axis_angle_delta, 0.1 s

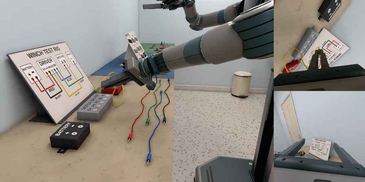R 591 -116 1267, 74 66 -7, 63 -73 -25, 128. L 696 365 939, 90 -9 -42, 36 71 60, 10. Camera 410 1128 1187, 20 -93 -32, -98 -21 0

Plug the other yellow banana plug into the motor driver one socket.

right position: 0.0 0.0 0.0; rotation: 0.50 -0.72 -0.48 0.1
left position: 1.8 -3.9 -0.3; rotation: -0.97 0.16 0.18 25.6; gripper: 0.0
